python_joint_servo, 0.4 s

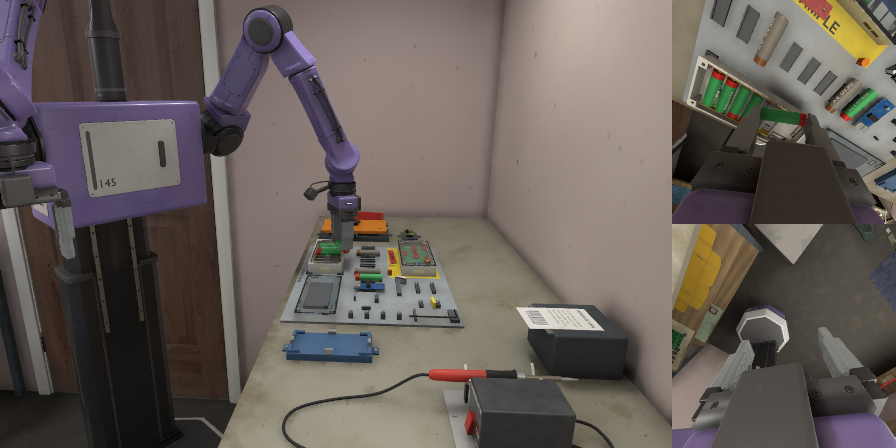R joints 169 -16 -13 121 40 -63 -8, 415 -280 229, 0 0 -100, 0 -100 0, 94. L joints 148 4 -32 129 42 -29 9, 339 417 74, 0 0 -100, 89 -46 0, 64. Torso joints 749. Base. Camera 1125 -410 439, -67 69 -27, 72 70 -1
right.servo_j([2.953, -0.286, -0.233, 2.120, 0.694, -1.095, -0.134])
right.gripper.move(0.094)
left.servo_j([2.579, 0.064, -0.564, 2.254, 0.729, -0.506, 0.154])
left.gripper.move(0.064)
torso.move(0.749)
base.move(0.000, 0.000, 0.000)

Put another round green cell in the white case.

left.servo_j([2.554, -0.034, -0.623, 2.354, 1.014, -0.540, 0.700])
left.gripper.move(0.058)
